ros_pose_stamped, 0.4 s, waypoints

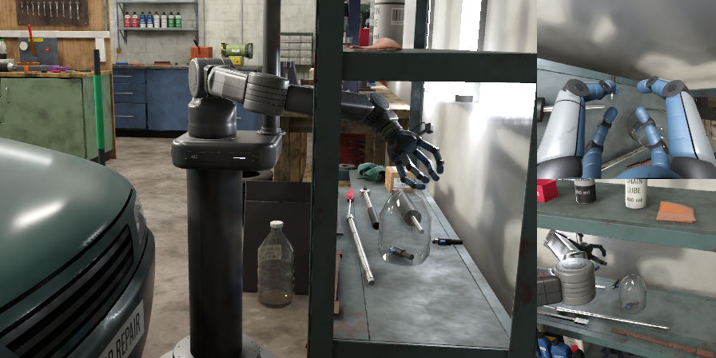R 165 615 769, 44 60 -66, 84 -53 8, 48, tips 0 -32 147, 32 0 146, 0 32 147, -32 0 146. Camera 1774 351 1110, -97 -10 -22, -11 99 1
pose: {position: {x: 0.1649, y: 0.6151, z: 0.7688}, orientation: {x: -0.789, y: -0.456, z: -0.377, w: 0.164}}
gripper: {position: 0.0480}
thumb: {thumb_x: 0.0000, thumb_y: -0.0322, thumb_z: 0.1465}
index: {index_x: 0.0322, index_y: 0.0002, index_z: 0.1462}
middle: {middle_x: 0.0004, middle_y: 0.0318, middle_z: 0.1466}
ring: {ring_x: -0.0319, ring_y: -0.0003, ring_z: 0.1461}

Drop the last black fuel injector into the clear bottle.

pose: {position: {x: 0.1688, y: 0.6342, z: 0.7323}, orientation: {x: -0.724, y: -0.635, z: -0.268, w: 0.038}}
thumb: {thumb_x: 0.0000, thumb_y: -0.0323, thumb_z: 0.1465}
index: {index_x: 0.0323, index_y: 0.0002, index_z: 0.1462}
middle: {middle_x: 0.0003, middle_y: 0.0319, middle_z: 0.1465}
ring: {ring_x: -0.0320, ring_y: -0.0003, ring_z: 0.1460}
